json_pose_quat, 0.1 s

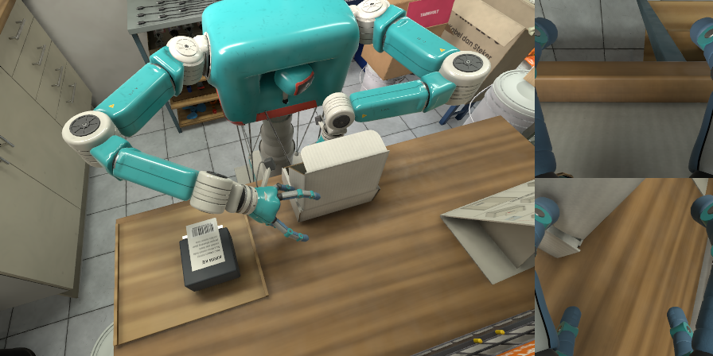R 513 -115 929, 16 79 -60, 99 -13 11, 116, tips 0 -64 124, 66 0 123, 0 66 123, -65 0 124. L 336 53 812, 3 -1 -100, -71 71 -2, 118, tips 0 65 124, 65 0 123, 0 -66 123, -67 0 123. Base. Camera 741 -234 1488, -51 12 -85, 29 96 -4
{"right": {"position": [0.513, -0.115, 0.929], "rotation": [0.259, -0.655, -0.608, -0.367], "gripper": 0.116, "thumb": [0.000, -0.064, 0.124], "index": [0.066, 0.000, 0.123], "middle": [0.000, 0.066, 0.123], "ring": [-0.065, 0.000, 0.124]}, "left": {"position": [0.336, 0.053, 0.812], "rotation": [0.013, -0.382, 0.924, -0.008], "gripper": 0.118, "thumb": [0.000, 0.065, 0.124], "index": [0.065, 0.000, 0.123], "middle": [0.000, -0.066, 0.123], "ring": [-0.067, 0.000, 0.123]}, "base": [0.000, 0.000, 0.000]}

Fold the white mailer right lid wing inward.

{"right": {"position": [0.509, -0.097, 0.921], "rotation": [0.300, -0.690, -0.522, -0.403], "gripper": 0.120, "thumb": [0.000, -0.068, 0.123], "middle": [0.000, 0.065, 0.123], "ring": [-0.066, 0.000, 0.124]}, "left": {"position": [0.336, 0.053, 0.805], "rotation": [0.000, -0.380, 0.925, 0.004], "gripper": 0.117, "middle": [0.000, -0.065, 0.123], "ring": [-0.060, 0.000, 0.125]}}
